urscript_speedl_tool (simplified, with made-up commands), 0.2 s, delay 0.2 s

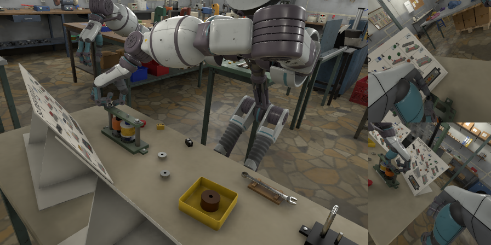R -396 312 1144, 0 100 0, -37 0 -93, 44, tips 21 26 153, 30 90 155, 6 90 154. L -249 402 849, 1 100 1, 96 -1 27, 6, tips 24 -39 133, 26 -77 136, 9 -54 92. Base. Camera 514, 3 47 88, 100 -7 0

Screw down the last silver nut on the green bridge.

right: speedl(in_tool([0.000, 0.000, 0.000, 0.00, 0.00, 0.00]), a=5)
right: rq_move(160)
right: set_thumb([0.000, 0.000, 0.000])
right: set_index([0.000, 0.000, 0.000])
right: set_middle([0.000, 0.000, 0.000])
left: speedl(in_tool([0.000, 0.008, -0.002, -0.02, 0.01, -2.03]), a=5)
left: rq_move(244)
left: set_thumb([0.000, 0.000, 0.000])
left: set_index([0.000, 0.000, 0.000])
left: set_middle([0.000, 0.000, 0.000])
set_base([0.000, 0.000, 0.00])
